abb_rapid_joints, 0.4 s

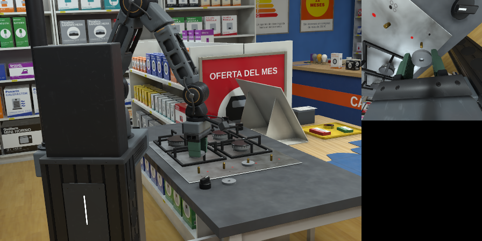R joints 102 20 134 0 26 6, -8 -312 83, 0 0 -100, -95 31 0, 42. Torso joints 574. Base. Camera -1248 -454 470, 96 15 -22, 14 -99 -5
MoveAbsJ [102.3,20.3,134.3,0.2,25.7,5.5], vmax, fine, tool0;
g_MoveTo 41.8;
Set_torso [574.0];
Set_base [0.0,0.0,0.0];

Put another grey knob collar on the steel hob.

MoveAbsJ [102.3,23.4,134.1,0.3,22.7,5.5], vmax, fine, tool0;
g_MoveTo 29.7;
